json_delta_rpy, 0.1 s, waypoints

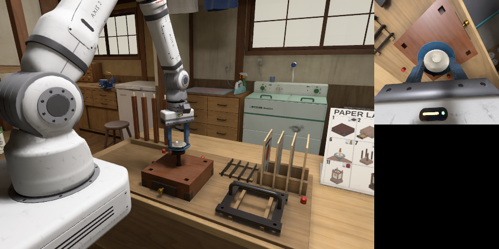R 488 -26 172, 0 0 -100, -84 54 0, 56. Base. Camera -166 -444 482, 83 48 -30, 50 -87 -2

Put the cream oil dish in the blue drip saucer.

{"arm": {"position": {"x": 0.2, "y": -0.1, "z": -0.2}, "rotation": {"roll": 0.4, "pitch": -0.2, "yaw": -0.1}, "grip": 0.62}, "base": {"forward": -0.9, "left": 0.0, "turn_left": 0.0}}
